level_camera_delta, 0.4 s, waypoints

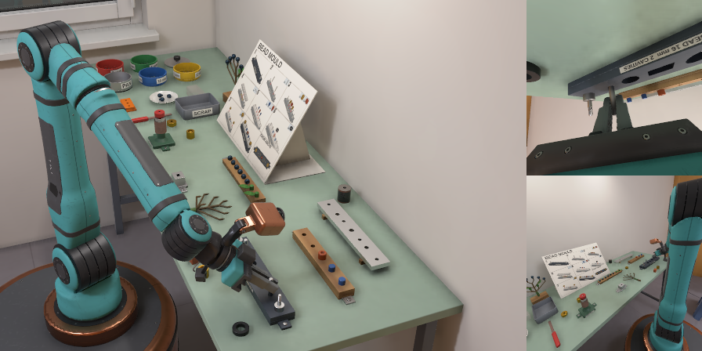R 31 998 1177, 80 60 3, -4 0 100, 9. Camera 1050, 1 52 85, 100 -1 0

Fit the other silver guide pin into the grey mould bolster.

R500500500500500500513
